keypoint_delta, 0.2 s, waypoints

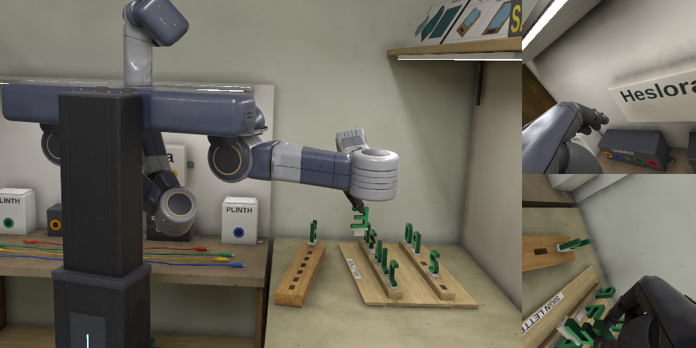R 276 387 1583, 44 89 11, -24 0 97, 2, tips 16 33 125, 16 56 126, 7 44 66, -10 42 59, -22 41 53. L -372 281 1706, -9 92 38, 58 36 -74, 96, tips 15 12 123, 21 -106 124, 4 -106 125, -13 -107 122, -28 -104 102. Base. Camera 1462, 1 19 98, 100 -3 0

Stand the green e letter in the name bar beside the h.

R484502506495500523491500512t501506498i501493498m500500500r500499500l500500500 B500500500
